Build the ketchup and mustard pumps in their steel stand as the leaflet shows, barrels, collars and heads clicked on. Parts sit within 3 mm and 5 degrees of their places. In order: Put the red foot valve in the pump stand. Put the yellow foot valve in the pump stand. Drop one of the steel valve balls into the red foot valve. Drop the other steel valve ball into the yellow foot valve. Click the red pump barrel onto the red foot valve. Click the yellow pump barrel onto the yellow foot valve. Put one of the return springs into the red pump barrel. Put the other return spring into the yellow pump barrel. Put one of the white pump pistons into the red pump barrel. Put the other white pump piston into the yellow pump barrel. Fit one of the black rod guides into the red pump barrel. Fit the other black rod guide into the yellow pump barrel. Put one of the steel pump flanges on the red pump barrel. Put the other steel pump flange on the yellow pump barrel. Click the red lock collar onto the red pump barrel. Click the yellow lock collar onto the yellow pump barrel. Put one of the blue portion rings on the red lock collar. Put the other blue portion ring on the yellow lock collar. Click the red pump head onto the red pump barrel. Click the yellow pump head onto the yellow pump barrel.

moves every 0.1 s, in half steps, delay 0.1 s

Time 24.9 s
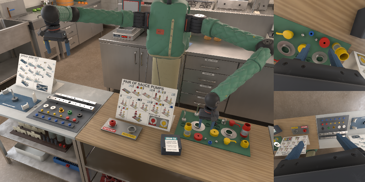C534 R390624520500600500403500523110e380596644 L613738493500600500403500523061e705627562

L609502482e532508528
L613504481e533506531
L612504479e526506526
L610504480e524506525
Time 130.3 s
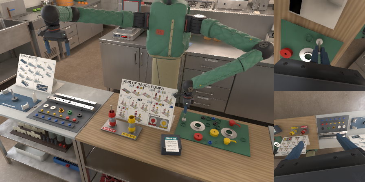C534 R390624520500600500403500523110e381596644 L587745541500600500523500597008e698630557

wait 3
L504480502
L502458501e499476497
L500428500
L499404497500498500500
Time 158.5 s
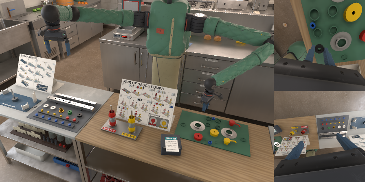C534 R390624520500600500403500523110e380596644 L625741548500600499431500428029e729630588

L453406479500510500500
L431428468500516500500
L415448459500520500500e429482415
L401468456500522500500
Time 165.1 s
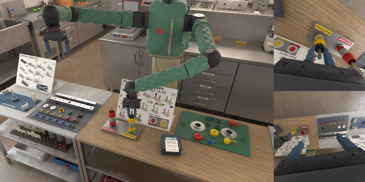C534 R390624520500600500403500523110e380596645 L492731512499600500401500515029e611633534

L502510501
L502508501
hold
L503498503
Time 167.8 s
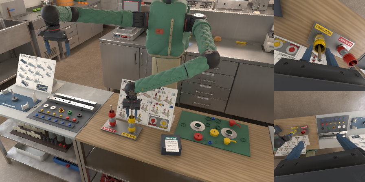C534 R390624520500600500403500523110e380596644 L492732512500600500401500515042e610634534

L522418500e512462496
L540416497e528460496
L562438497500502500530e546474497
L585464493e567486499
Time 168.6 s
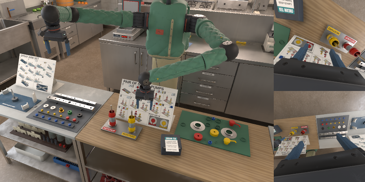C534 R390624520500600500403500523110e380596644 L515714510499600500401499516072e635622534

L610534495501502498500e576520514
L604524493500502500500e569516515
L605526491500502500500e572518519
L607528492500502500500e573514521
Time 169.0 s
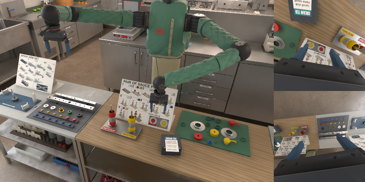C534 R390624520500600500403500523110e380595645 L537720508499600500402499518072e654623537

L606528493500502500500
L606526493500502500500
L607528496501502498500e566514529
L608530501501502498500e565514531
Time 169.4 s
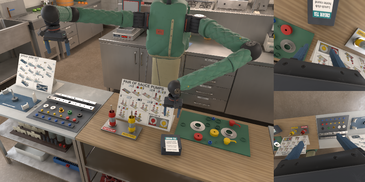C534 R390624520500600500403500523110e380596644 L559726506499600500402499519072e673625543

L606528504500502500500e563512532
L607532509500502500500e566518535
L600526515e561514536
L588528533500502500500e555514535
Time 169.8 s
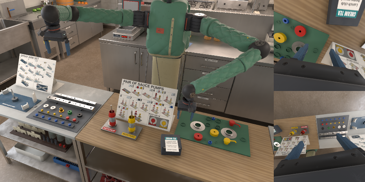C534 R390624520500600500403500523110e380595645 L581733507499600500402499521072e689627551

L577526551e551508534
L572524562500502500500
L579530566501502498500
L572532557
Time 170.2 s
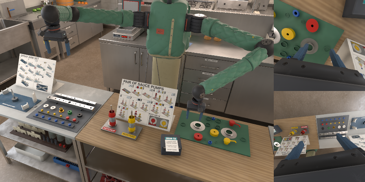C534 R390624520500600500403500523110e380596645 L597739516499600500402499522072e703628561

L554544541500502500500
L537562526e502524505
L518572514
L507556505
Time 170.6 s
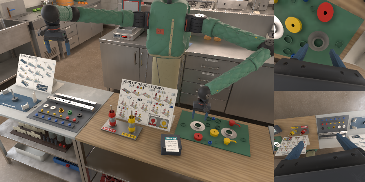C534 R390623520500600500403500523110e380596644 L609749525500600500403500523072e711631568

L503534503
L499512502
hold
hold
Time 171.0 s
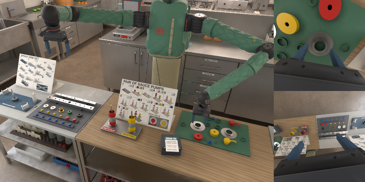C534 R390624519500600500403500523110e380596644 L610758525500600500403500523072e710635567

hold
L502498501
hold
hold
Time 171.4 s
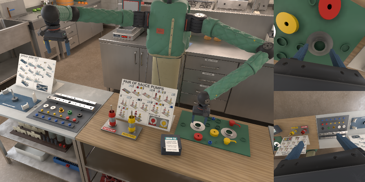C534 R390624520500600500403500523110e380596644 L610758526500600500403500523072e710635567

L500498500
hold
hold
hold
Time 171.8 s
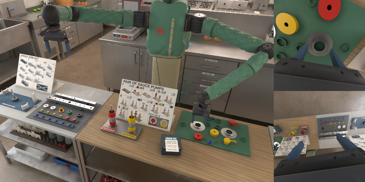C534 R390624520500600500403500523110e380596644 L610758525500600500403500523072e709635567

L501514503
L501528503
L501532503
L502522501
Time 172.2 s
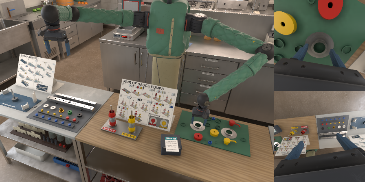C534 R390624520500600500403500523110e380596644 L610762525500600500403500523072e708637566

L502512501
hold
hold
L501496503500502500473
hold
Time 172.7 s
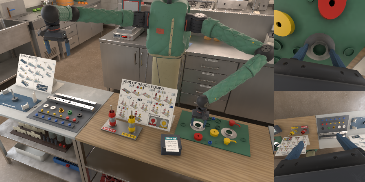C534 R390624520500600500403500523110e380596644 L610764525500600500403500523072e708639566

hold
hold
hold
hold
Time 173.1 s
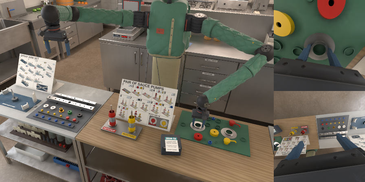C534 R390624520500600500403500523110e380596644 L610764525500600500403500524055e707639566

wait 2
L502480501e492492493
L500460500e498482495
L499430497e506472500
L496410494e506466500
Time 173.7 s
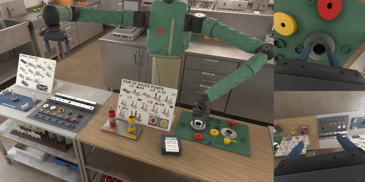C534 R390624520500600500403500523110e380596644 L610759525500600500403500524055e708636566

L486416481e495470491
L472438469e472480473
L450452452
L434464445
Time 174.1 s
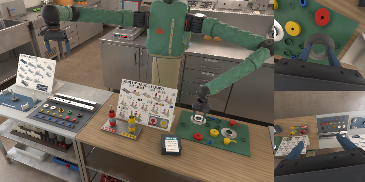C534 R390624520500600500403500523110e380596644 L605744520500600500403500524055e709630566

L419466445
L408466454e414500441
L403464467e409494442
L401464479e408494445
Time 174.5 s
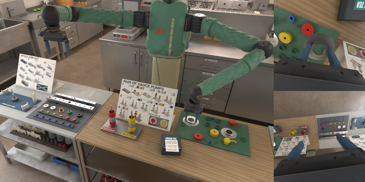C534 R390624519500600500403500523110e380596644 L588737509500600501403500524055e696628556

L398464491e408500450
L393460498497500501500e408498454
L395466505e407502458
L397466510e404502461
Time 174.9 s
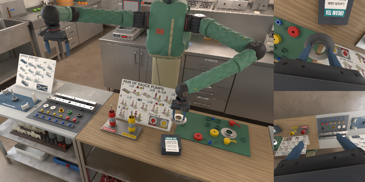C534 R390624520500600500403500523110e380596645 L566730507500600500403500524055e679626546

L397466514e402504465
L396464516e405500468
L397464519e400498470
L399466520e400506475
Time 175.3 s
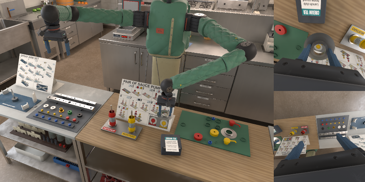C534 R390624520500600500403500523110e380595645 L544724509500600500403500524055e661624539

L395460520e395500477
L398466523e395502481
Re509506478 L398466523e396502484
L396462523e397502488
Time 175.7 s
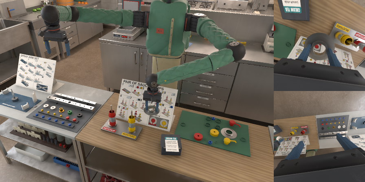C534 R390624520500600500403500523110e380595645 L521717513500600500403500524055e643623535

L402468523e395508492
L398462523e394500496
L398466523e392500499
L400466524e393506504
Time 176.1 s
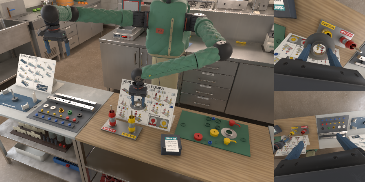C534 R390624520500600500403500523110e380595645 L499710517500600500403500524055e624621533

L398464523e387502508
L398464523e385500512
Re508512480 L400476524e387512517
L400484522e388518521
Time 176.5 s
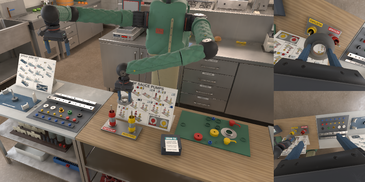C534 R390624520500600500403500523110e380595645 L478704522500600500403500524055e603619534

L410504520e393528524
L430536519e406542524
L452572513e424566523
L470584505e442566522
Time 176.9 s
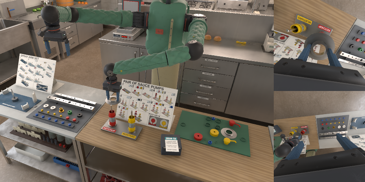C534 R390624520500600500403500523110e380596644 L459709526500600500403500524055e585622538

L490594504e458572519
L498584504e469564518
L506562502e477552514
L504534502e476536512
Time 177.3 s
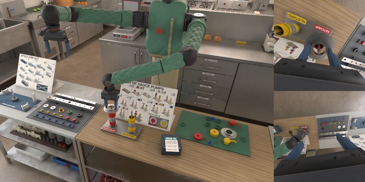C534 R390624520500600500403500523110e380595644 L457727526500600500403500524055e578633540

L504514502
hold
hold
hold
hold
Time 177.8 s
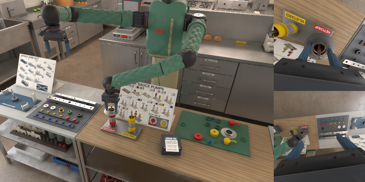C534 R390624520500600500403500523110e380596644 L457731526500600500403500524055e578636541

hold
L503494503
hold
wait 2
L502496501505500498500
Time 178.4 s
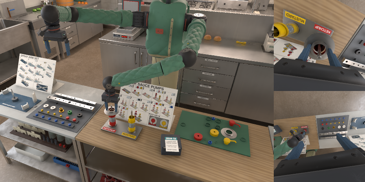C534 R390624520500600500403500523110e380596644 L457730526500600500403500524055e578636541

L503496499514500497500
L503498499519500497500
L501500498519500495500
L502502501515500495500
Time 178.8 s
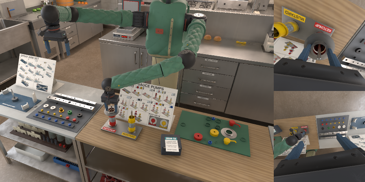C534 R390624520500600500403500523110e380596644 L457731525502600509403500524055e577638542

L502502501
L504502502
L504500506497500501500
L505500509490500504500
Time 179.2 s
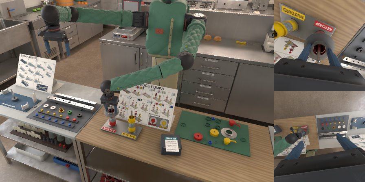C534 R390624520500600500403500523110e380596644 L457732525504599514403500524055e575641543

L504502506478500506500
L503504503476500505500e488490502
L502504501486500503500
L500504500
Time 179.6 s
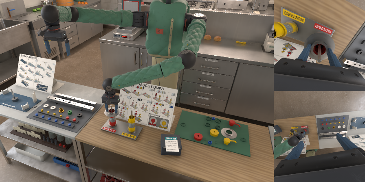C534 R390624520500600500403500523110e380596644 L457733526500600501403500524055e577638541

L502508501
L502508501
L504508502
L504506502
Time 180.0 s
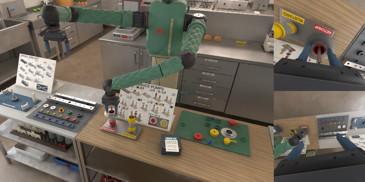C534 R390624520500600500403500523110e380596644 L457736526500600501403500524055e577639542

L504506502
L501506503
L501506503
L502506501
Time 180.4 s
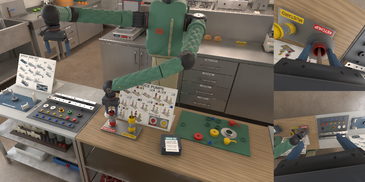C534 R390624520500600500403500523110e380596644 L457738526500600501403500524055e577640542

L504502502
hold
L504496502
R503496503
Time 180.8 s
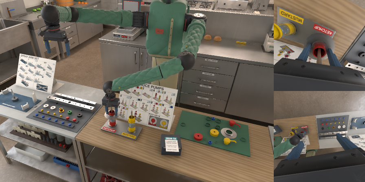C534 R390624520500600500403500523110e380596644 L457739526500600501403500524055e577641542

hold
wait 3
L501496503500500500513
hold
hold
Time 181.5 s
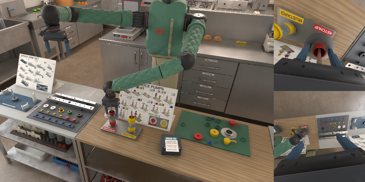C534 R390624520500600500403500523110e380596644 L457739526500600501403500524068e576641542

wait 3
L504478502
L504456502
L502424501
L504406502e497458497
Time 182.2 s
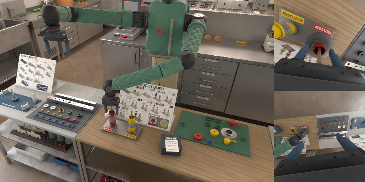C534 R390624520500600500403500523110e380596644 L457735526500600501403500524068e577639541

L513392499e503448493
L528392494e522450489
L555412488e543462485
L578434482500500500504e561474482
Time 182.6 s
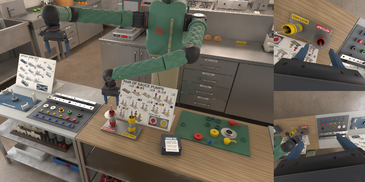C534 R390624520500600500403500523110e380596644 L459715525500600500403500524068e582627539

L599468475e577490481
L608498473e584504484
L611516472e581514487
L607522475e579520491
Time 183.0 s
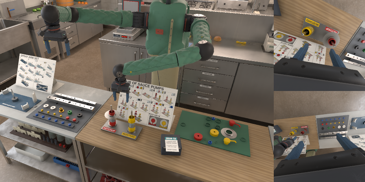C534 R390624520500600500403500523110e380596644 L478707520500600500403500524072e601621534

L610524473e582518494
L610522473e585514498
L607524475e575516500
L609526475e576518503
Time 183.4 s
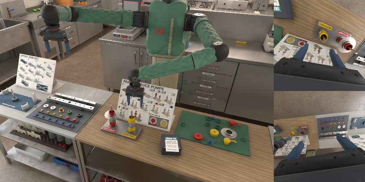C534 R390623520500600500403500523110e380595645 L500712515500600500403500524072e622622533

L608520473e579516506
L610522473e576518509
L611524476e579518513
L610524478e572518514
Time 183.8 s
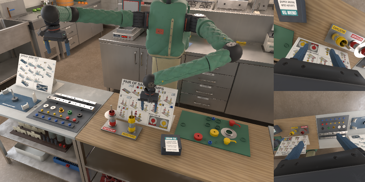C534 R390624520500600500403500523110e380596645 L522718509500600500403500524072e641624534

L612528480e573520517
L606520483e574508519
L611526487e573514523
L614524486e576516526
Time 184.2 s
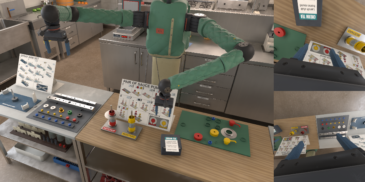C534 R390624520500600500403500523110e380596645 L545723505500600500403500524072e660625539

L610520490e569512528
Re510510476 L613528494e570516530
L609520492e567510532
L611526498e564512533
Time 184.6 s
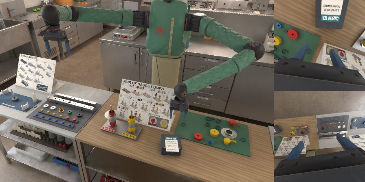C534 R390623520500600500403500523110e380595645 L568729502500600500403500524072e678626546

L611520498e567510538
L611524502e564512539
L613524505e561510540
L611526508e559510541
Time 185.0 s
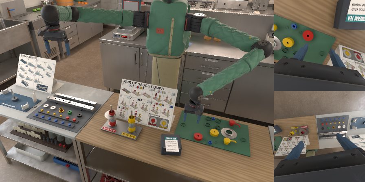C534 R390624520500600500403500523110e380596645 L591734502500600500403500524072e695627555

L609522508e556506542
L615526510e558510547
L613526514e551508544
L613526514
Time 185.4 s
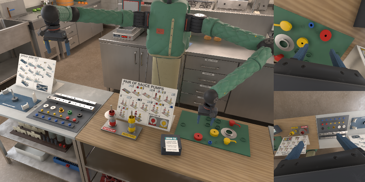C534 R390624520500600500403500523110e380596645 L614740503500600500403500524072e710628566

L611522513
L611524513
L610526512e537502541
L605530512
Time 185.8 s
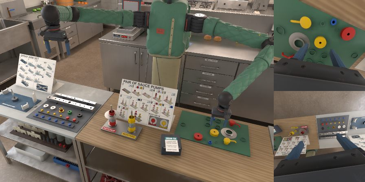C534 R390624520500600500403500523110e380596644 L637745506500600500403500524072e722629579

L594536512
L575540511
L549538507
L518526503
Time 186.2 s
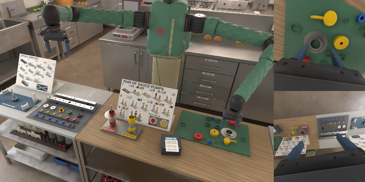C534 R390624520500600500403500523110e380596644 L657753508500600501403500524072e729630588

L504514502
hold
hold
hold
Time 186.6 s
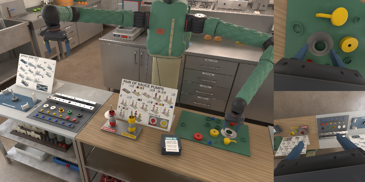C534 R390624520500600500403500523110e380596644 L660758508500600501403500524072e729631588

hold
hold
L497496503
hold
